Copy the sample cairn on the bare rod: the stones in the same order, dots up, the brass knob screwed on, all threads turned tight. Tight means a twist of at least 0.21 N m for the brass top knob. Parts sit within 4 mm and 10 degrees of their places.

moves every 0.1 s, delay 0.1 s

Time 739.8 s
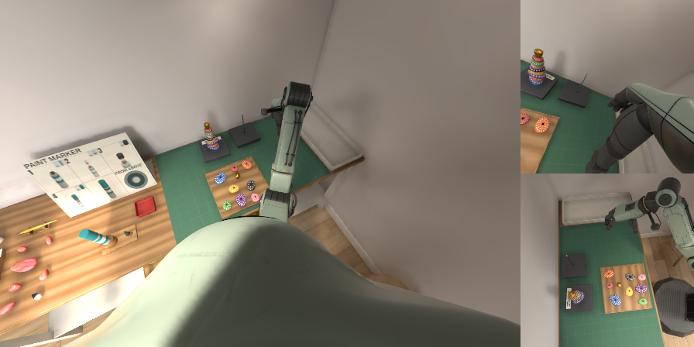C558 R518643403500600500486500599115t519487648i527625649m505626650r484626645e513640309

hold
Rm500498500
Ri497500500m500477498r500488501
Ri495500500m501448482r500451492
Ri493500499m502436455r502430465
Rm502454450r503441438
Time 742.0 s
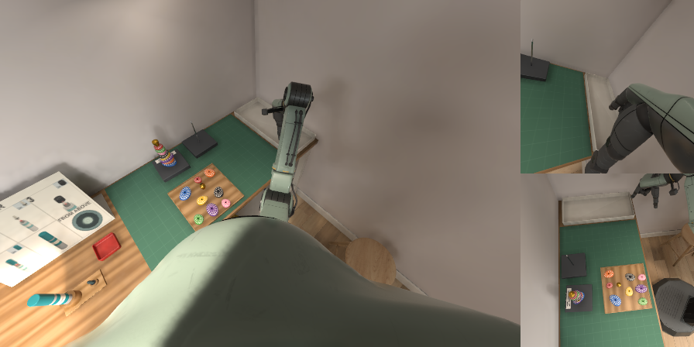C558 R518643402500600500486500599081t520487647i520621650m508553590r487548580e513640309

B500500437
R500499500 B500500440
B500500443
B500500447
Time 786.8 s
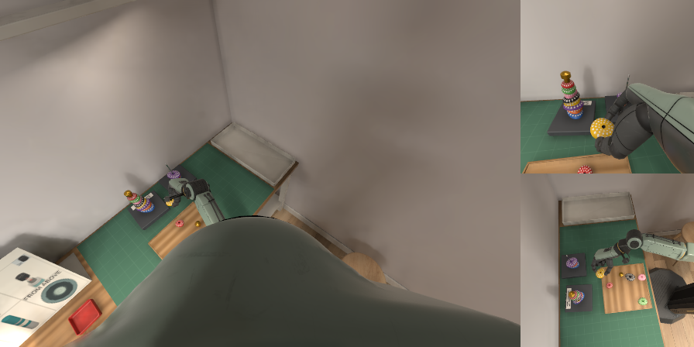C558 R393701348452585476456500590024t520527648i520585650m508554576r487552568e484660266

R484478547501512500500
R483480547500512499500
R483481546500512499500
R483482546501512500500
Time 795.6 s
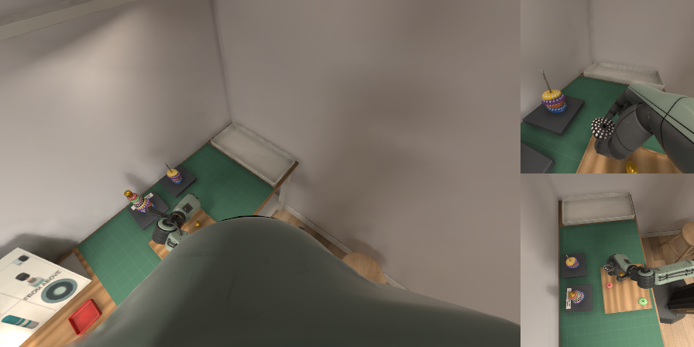C558 R406708344458585531560500580027t519524649i520586650m508554576r486552567e486663253

R475475541500491501500
R475475541501491501500
R475476542501491500500
R475477542500491500500
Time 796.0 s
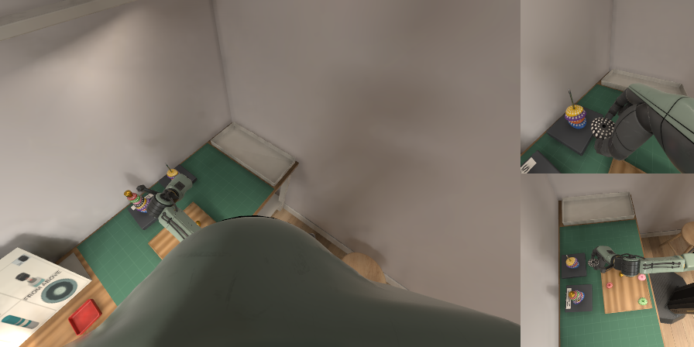C558 R395697362454585525548500588027t519524649i520586650m508554576r486552567e474659266

R474478543500490501500t503520496
R474480542501490501500
R477483539501491500500
R480488534500493500500
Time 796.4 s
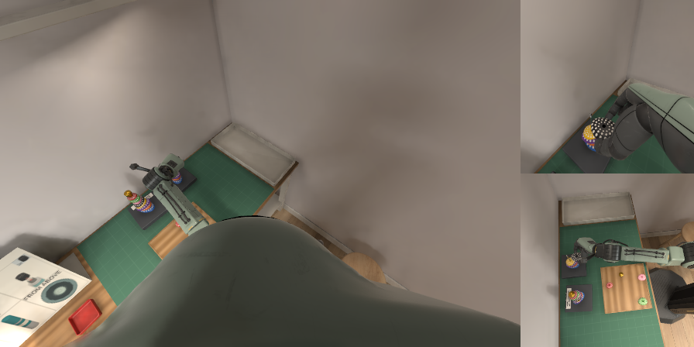C558 R383688380451585518534500594027t520524649i520586650m508554576r486552567e464650281

R486496524500495501500
R492502513500497501500
R497503505
hold
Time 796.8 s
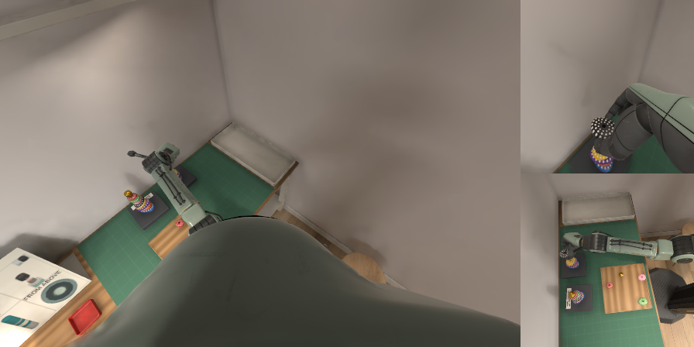C558 R378687390449585514528500596027t520524649i520586650m508554576r486552567e460646287

hold
hold
hold
hold
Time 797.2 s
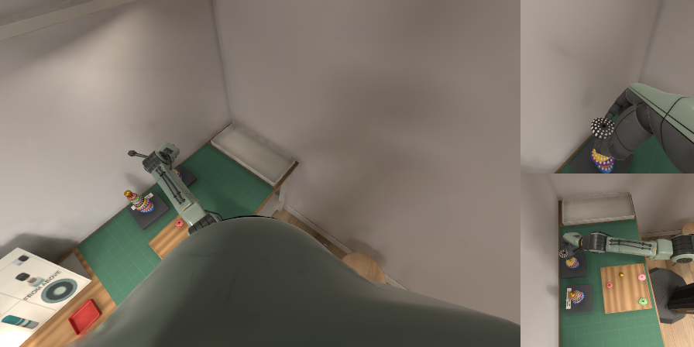C558 R378687390449585514528500596027t520524649i520586650m508554576r486552567e460646287

R500504499
R500507498500499500500
R500508498
R500509499
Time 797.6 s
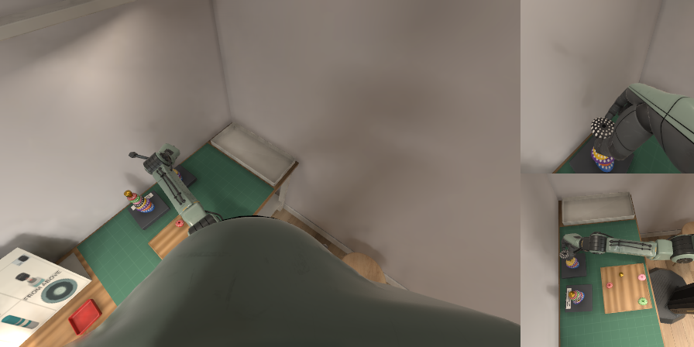C558 R378689389449585514527500596027t520524649i520586650m508554576r486552567e460646287

R500511500
R501513500
R501520500
R501530500
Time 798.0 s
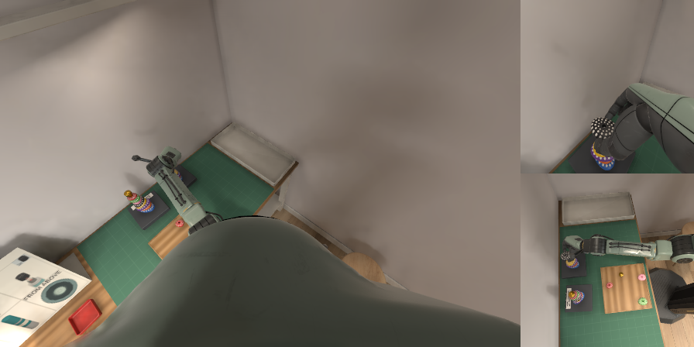C558 R378696389449585514527500596027t520524649i520586650m508554576r486552567e460646287

R500533500
R500532500t502516497i501485497
R500524499t501505499i501495499
R500513499t500499500i501500500
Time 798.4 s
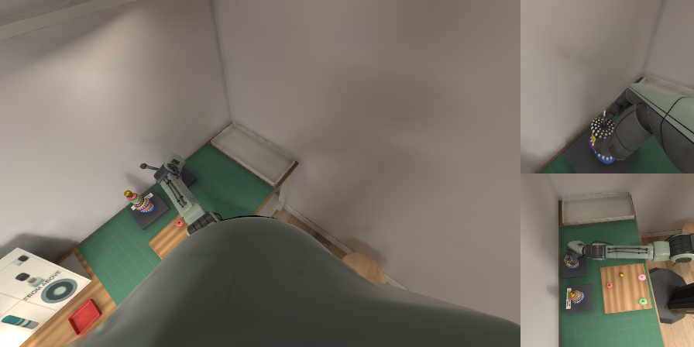C558 R378710389449585514527501596027t520523649i519586650m508554576r486552567e459645288

R500505500i501501500
Rt500499500
Ri500501500
Rt500497500i500503500
Rt500496500i500504500
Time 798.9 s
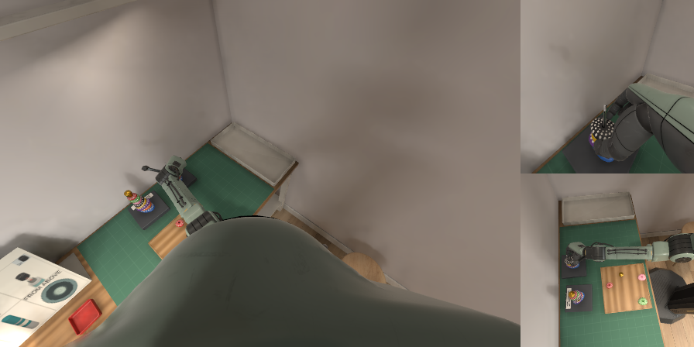C558 R378711389449585514527500596031t520521649i520588650m508554576r486552567e458644289

Rt500496500
R502500499t500499500m500499505r500498504
R507499497500501500500i499501500m500498508r501497508
R514498493500503500500t499503500i499499500m500499512r501497511
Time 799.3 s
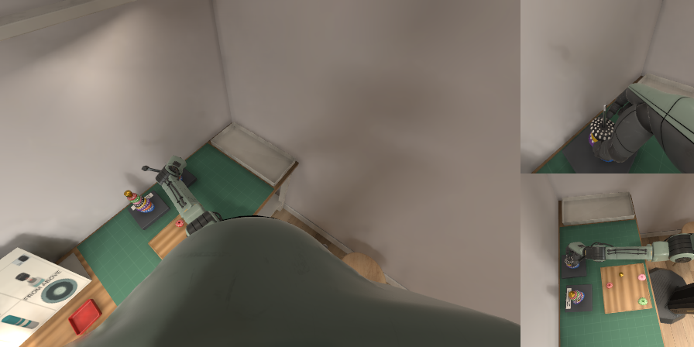C558 R378712389449585514527500596035t520518649i520592650m508553579r486551570e460646288

R522501483500506500500t500504500i500498500
R529506473500509500500t500508499i501493499m500501502r500500502
R531508465500511500500t500501500i500499500m500501502r500500501
R530509460500513500500i500502500r500500501
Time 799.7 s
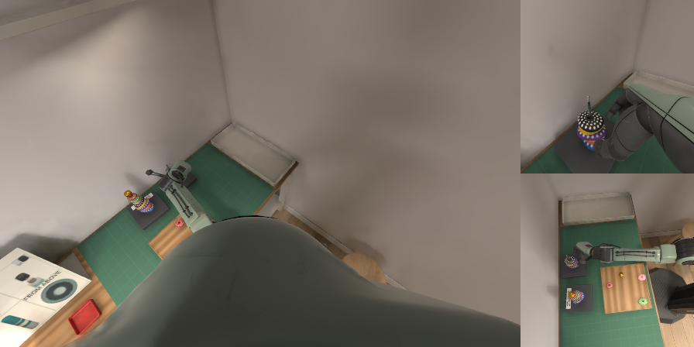C558 R389713380451585520538500593027t520524648i520588649m508552588r487549578e469655275

R527511457500513500500
R526511456500513499500
R525510455500513499500
R524509454500512500500
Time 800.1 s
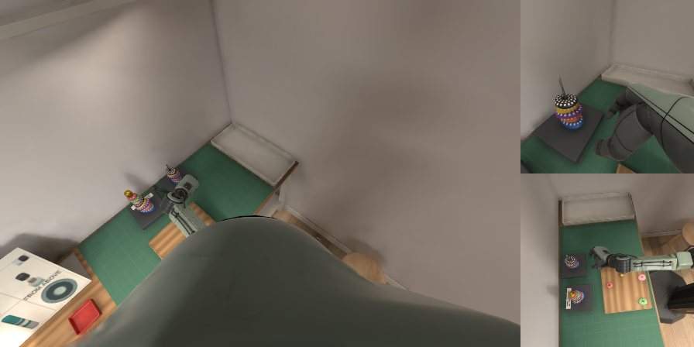C558 R402717361456585529556500583031t520522649i520591650m508553590r487549580e480661260

R524508454500512500500
R524508454500512500500
R523508454499511500500
R522508455499511500500
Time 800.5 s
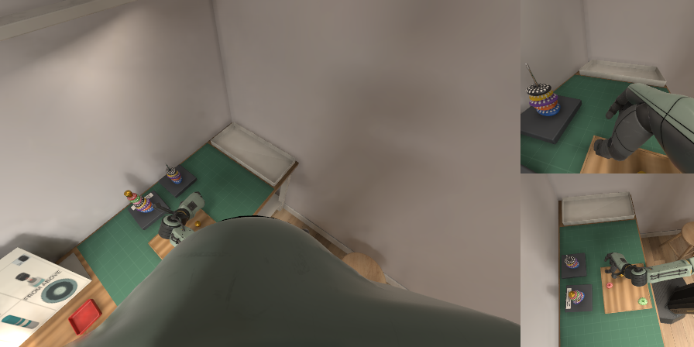C558 R413720341462585537570500572031t520521649i520591650m508553590r487549580e490663250

R523507455500512499500
R523507454499512499500
R523507454499511500500
R523507454499511500500
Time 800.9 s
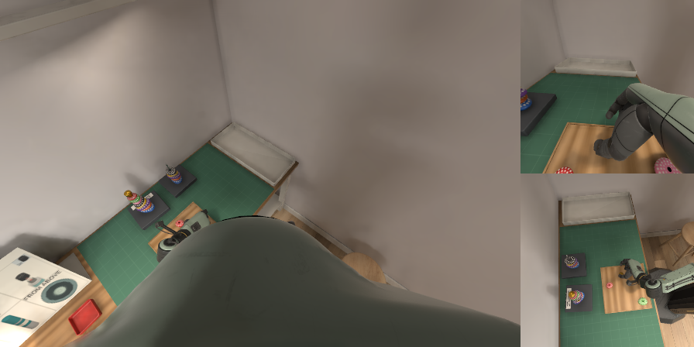C558 R424723321469585543582500558032t520521649i520591650m508553590r487549580e499664244

R524507454499511500500
R523506455499511500500
R522506458499510499500
R520506463499509499500
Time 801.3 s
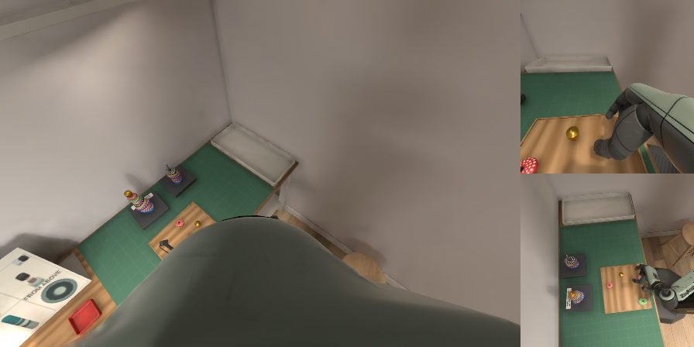C558 R435725301477584548590500543032t520521649i520591650m508553590r487549580e506664244

R515505472499507500500
R509503482499505500500
R504502491
R501501498
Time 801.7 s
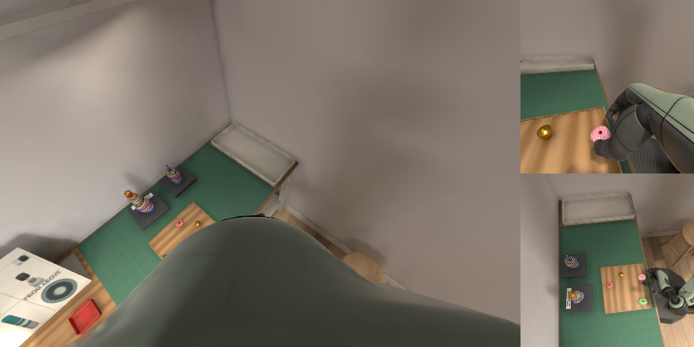C558 R441727291481584551594500535032t520521649i520591650m508553590r487549580e508663244

hold
hold
R500503505
R500508511
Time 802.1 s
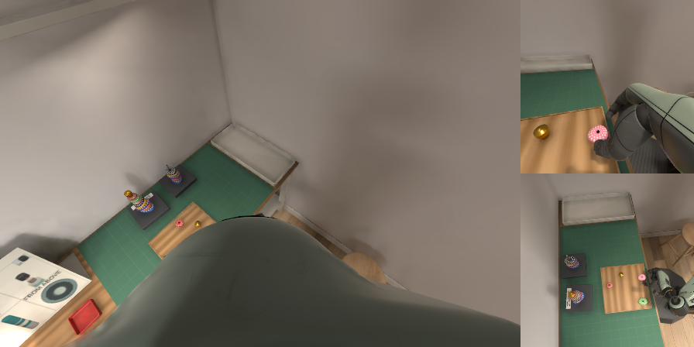C558 R441727291481585550594500535032t520521649i520591650m508553590r487549580e508663244

R499517511
R500523508t500502500i500499500
R500520504t500505500i500496500
R500513501
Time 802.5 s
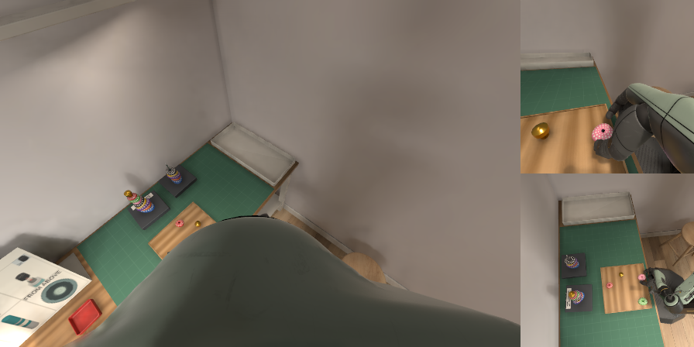C558 R441735295482585550594500535030t520522649i520591650m508553590r487549580e505664244

Rt500504500i500496500
Rt500504500i500496500
hold
R500501500i500498500
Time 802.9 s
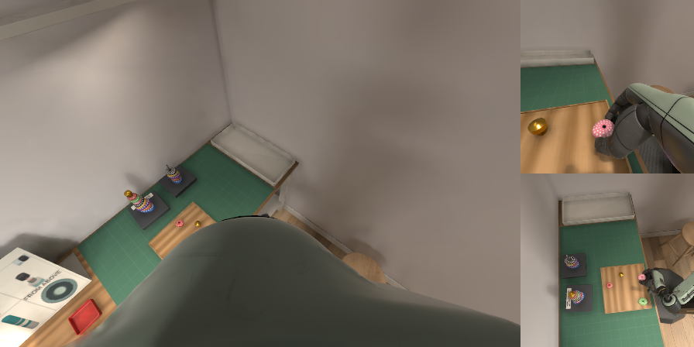C558 R441737295482585550594500535024t520527649i520587650m508553590r487549580e505664244

Rt501510498i501491498m500500497r500500498
Rt501517496i502483496m500499496r500500496
Rt501519495i502481495
R500499500t501520495i503481496m500500496r500500496
R500498500m500500496r500500497
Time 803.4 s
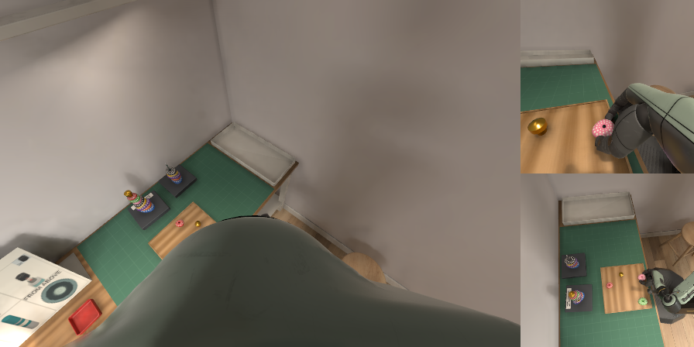C558 R441737295482585550594500535021t520529648i520585649m508552585r487549575e505664244

R500498500i503481496m500500496r500500497
R500497501m500500496r500501497
R498492503
R495487507500499500500m500500496r500501497
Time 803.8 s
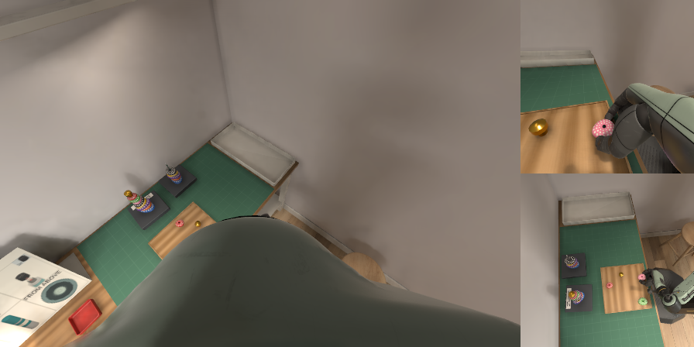C558 R441735296482585550594500535021t520529648i521585650m508552580r487550571e505664244

R490482515500496500500
R484478524500494500500m500501497r500501497
R480476531500493500500
R476475535501492500500
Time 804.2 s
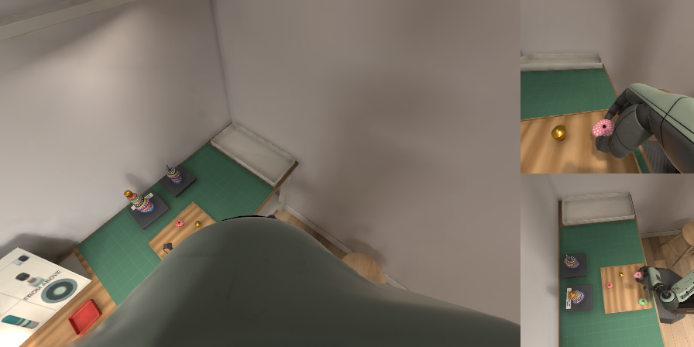C558 R434726306478585547591500542021t520529648i521585650m508553577r487551568e503664244

R474475537501492500500
R475477538501491500500
R475478538501491500500
R474477538501491501500
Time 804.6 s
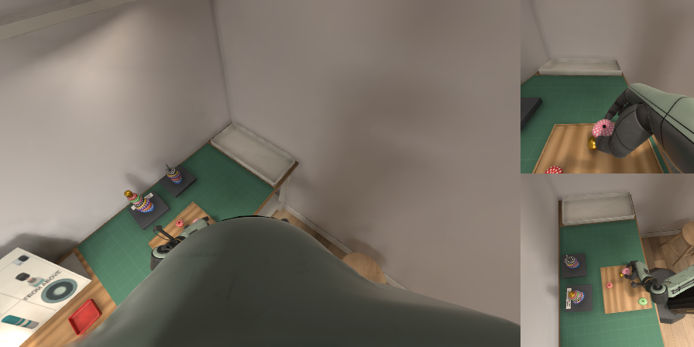C558 R423716322472585544584500554021t520529648i521585650m508553576r487551568e495664246

R474478539501491501500
R474479539501491500500
R474479539501491500500
R474478539501490500500
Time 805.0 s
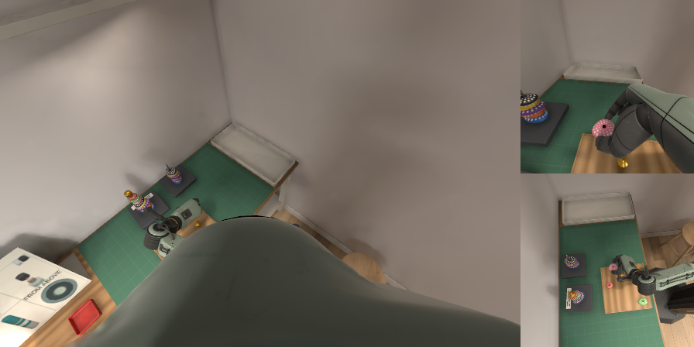C558 R411707339466585539576500565021t520529648i521585650m508553576r487551568e485663252

R474479539501490501500
R474480540501491501500
R474480540501491500500
R474480540501490500500
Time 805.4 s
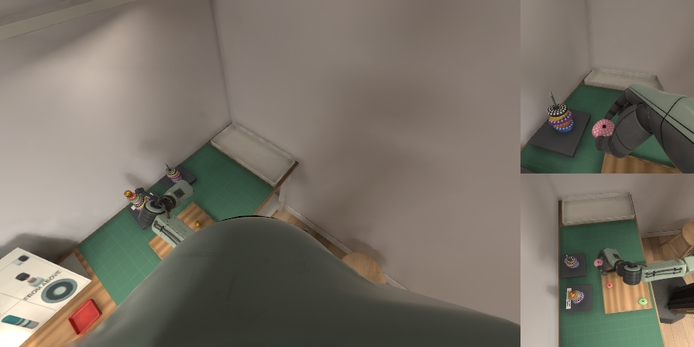C558 R399698357461585534566500575021t520529648i521585650m508553576r487551568e474659262

R474481540500490501500
R474481540500490501500
R474481541501490501500
R474483540501490501500
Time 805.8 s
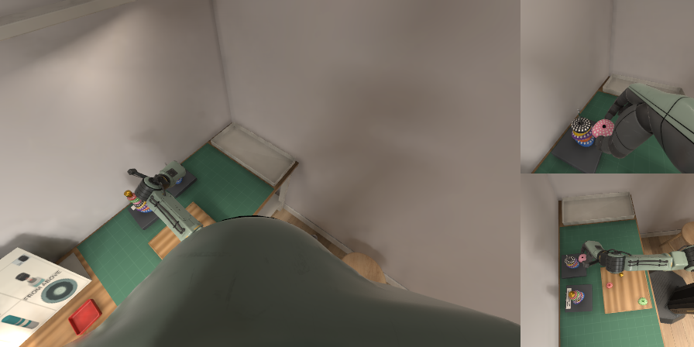C558 R388690374455585528553500585021t520529648i521585650m508553576r487551568e464653274

R476487537500491500500
R480491531500493500500
R486496521501495501500
R492501512501497501500
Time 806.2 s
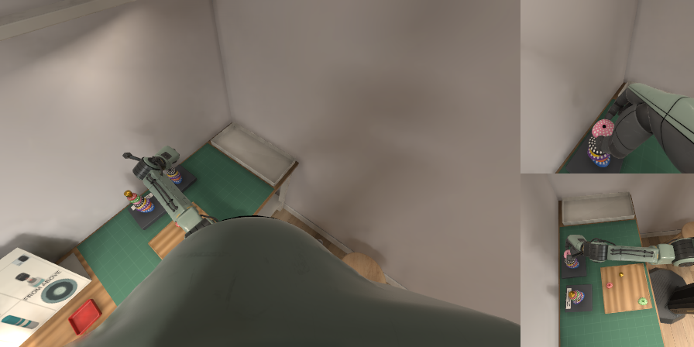C558 R379686388453585523544500590021t520529648i521585650m508553576r487551568e457646285

R496502505
hold
hold
Rt503519495i502481495m500501499r500501499
hold
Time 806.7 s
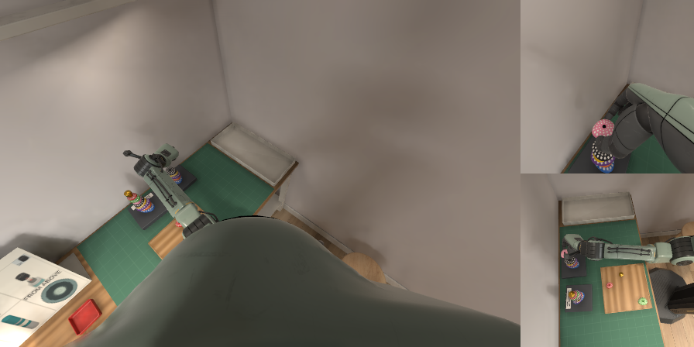C558 R378687389452585523543500590022t520529648i521585650m508553576r487551568e456645287

R500502499500499500500
R499506498
R500509498
R500509499
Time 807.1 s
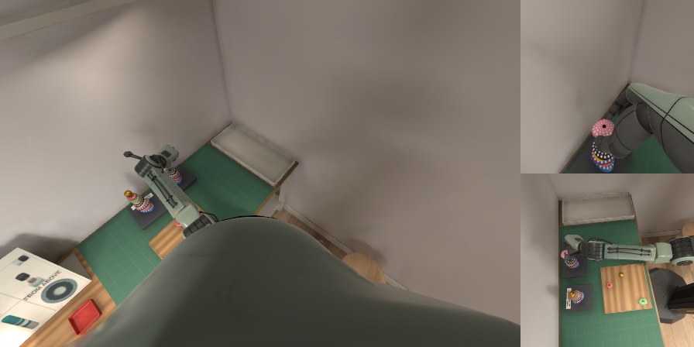C558 R377689389452585522542500591022t521529648i520585650m508554575r487552567e457645286

R500511500
R500514500
R500521500
R500529500
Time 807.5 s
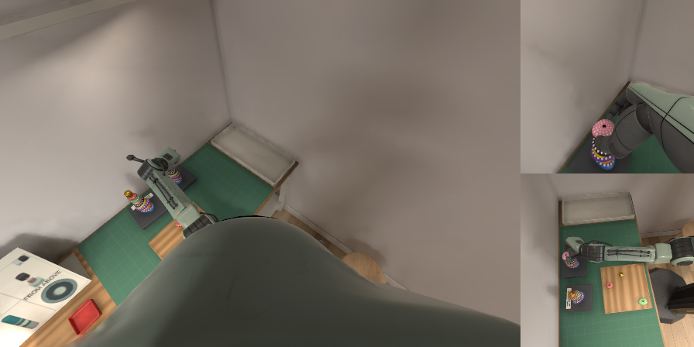C558 R377695389452585522542500591022t521529648i520585650m508554575r487552567e457645286

R500530500t500510498i501490498
R501522500t499500500i500499500
R501511499t500499500i500501500
R501503499
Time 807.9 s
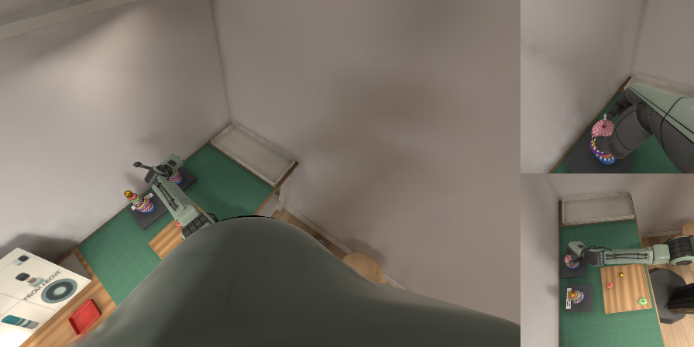C558 R378706389452585522542500591024t520527649i519586650m508554575r487552567e456644287

Rt501500500i501501500
R500500500t500499500i500501500
Rt500496500i500504500
Rt500497500i500503500
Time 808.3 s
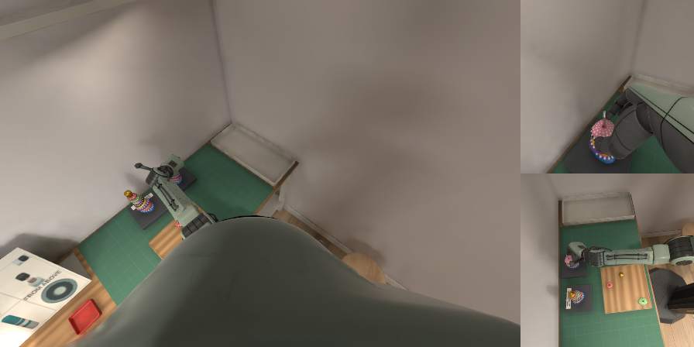C558 R377706389452585522542500591026t521526649i520588650m508554575r487552567e456644287

Rt500497500m500499503r500499502
R503498498t500498500m500498508r500497507
R509496494t499498500m500498509r500497509
R517497486500502500500m500499509r500498508
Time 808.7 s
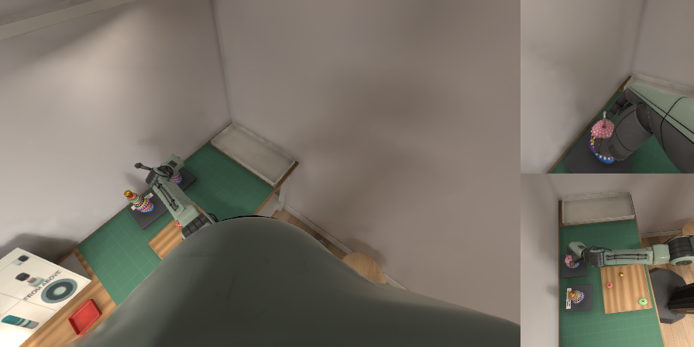C558 R378706388452585522542500591030t521523649i520591650m508553581r487549571e458646285

R523499474500504500500m500500506r500500506
R524502463500505501500
R521506455501506501500i499500500m500500502r500500502
R517510452501506501500
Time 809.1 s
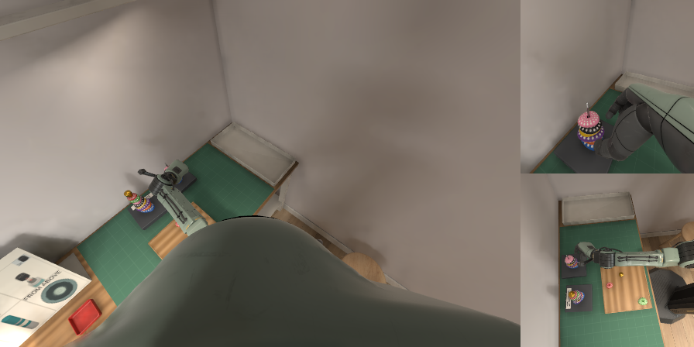C558 R388706375453584526548500588031t520522649i520591650m508552588r487549579e468655272

R512513450500506501500
R510513450500506501500
R510512450501505501500
R510512449501504501500
